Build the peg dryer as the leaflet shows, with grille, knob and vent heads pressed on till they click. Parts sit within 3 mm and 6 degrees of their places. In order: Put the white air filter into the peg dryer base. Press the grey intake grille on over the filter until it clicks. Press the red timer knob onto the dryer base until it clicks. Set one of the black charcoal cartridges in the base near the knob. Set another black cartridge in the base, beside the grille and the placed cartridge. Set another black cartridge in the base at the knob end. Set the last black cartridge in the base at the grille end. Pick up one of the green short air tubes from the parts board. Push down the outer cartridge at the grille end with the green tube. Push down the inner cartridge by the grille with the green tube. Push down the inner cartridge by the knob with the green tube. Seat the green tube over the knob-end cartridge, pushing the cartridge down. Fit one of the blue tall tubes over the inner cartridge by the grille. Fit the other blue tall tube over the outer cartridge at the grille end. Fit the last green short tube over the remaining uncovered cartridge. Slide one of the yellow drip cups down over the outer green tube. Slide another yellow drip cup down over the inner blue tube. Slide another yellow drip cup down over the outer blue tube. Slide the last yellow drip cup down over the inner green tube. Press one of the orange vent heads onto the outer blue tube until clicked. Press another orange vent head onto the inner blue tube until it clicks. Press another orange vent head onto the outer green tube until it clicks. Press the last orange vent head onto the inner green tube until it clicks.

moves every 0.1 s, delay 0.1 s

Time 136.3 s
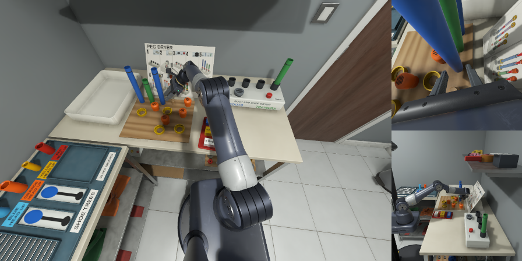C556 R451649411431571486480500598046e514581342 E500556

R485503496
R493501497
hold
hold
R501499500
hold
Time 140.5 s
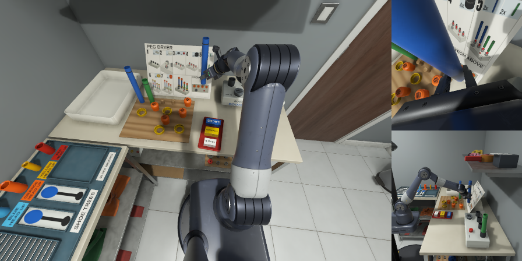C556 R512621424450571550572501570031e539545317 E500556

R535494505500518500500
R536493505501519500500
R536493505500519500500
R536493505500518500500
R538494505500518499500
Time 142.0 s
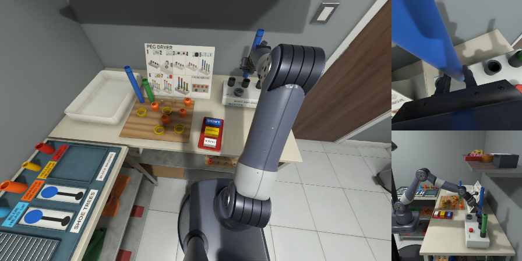C556 R578618433516571568597500477031e551546317 E500556

R504507499
R501502499
R500499499
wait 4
R499498498
hold
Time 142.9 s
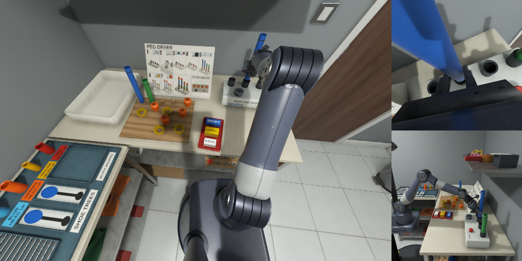C556 R580621434516571569597500476031e551547318 E500556

hold
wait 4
R501502499
R501505499
R501506499
R500505498
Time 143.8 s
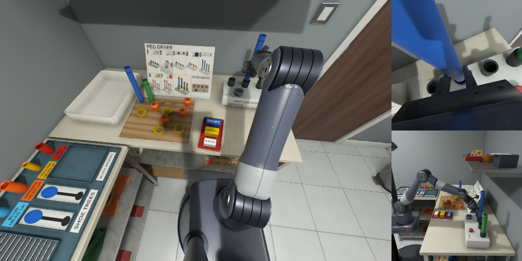C556 R580622434516571569597500476031e551547318 E500556

R500505498
R500506499
R500509500
R500510499
R500511499
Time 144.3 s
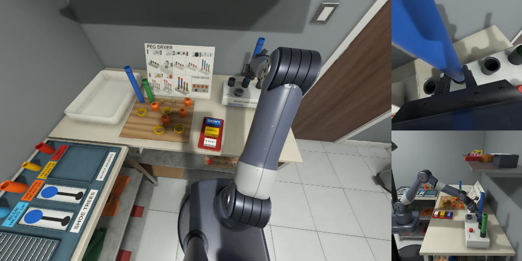C556 R580626433516571568597500476031e552548320 E500556

R500509499
hold
R501501499
hold
hold
R500501500500500500515
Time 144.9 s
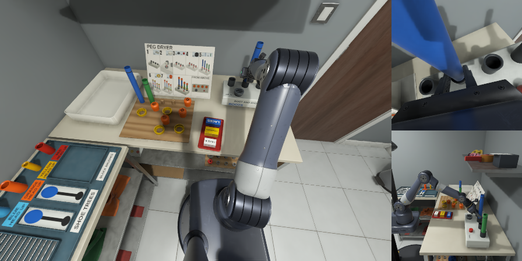C556 R580629433516571569597500476031e552549321 E500556

hold
hold
hold
hold
hold
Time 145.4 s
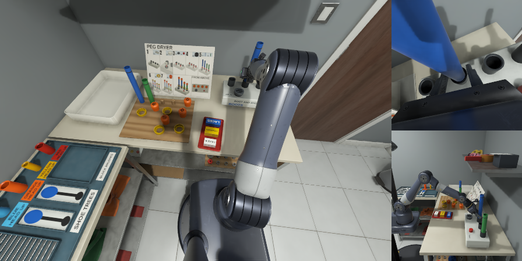C556 R580630434516571569597500476046e552549321 E500556

R498495489
R495491480
R488489478
R479493481
R467496482500498500500
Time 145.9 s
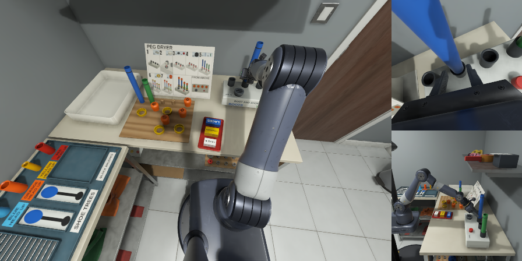C556 R577627427516571569597500476046e550545316 E500556

R457498482500496500500
R451499483499495500500
R447500484499495500500
R447501485500495500500
R446501486500494501500
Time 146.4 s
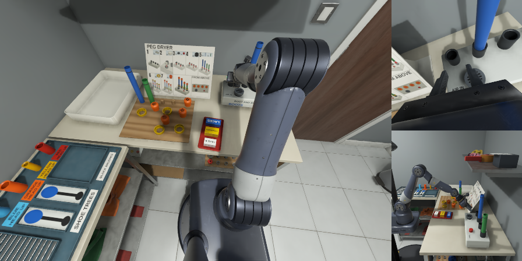C556 R554626418512571569599500483046e541538308 E500556

R446501487500494501500
R446502487500494500500
R446503487500494500500
R447502487500495500500
R446502487500495501500
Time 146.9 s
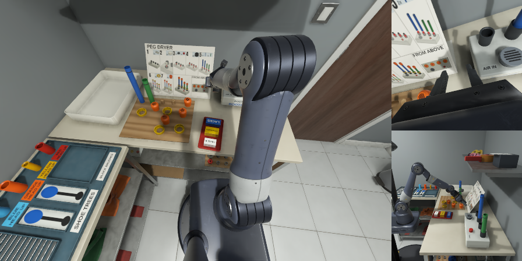C556 R524628412505571571600500494046e531536303 E500556

R447502488500494501500
R447504488500494500500
R446504488500495500500
R446504489500495500500
R447505490500495500500
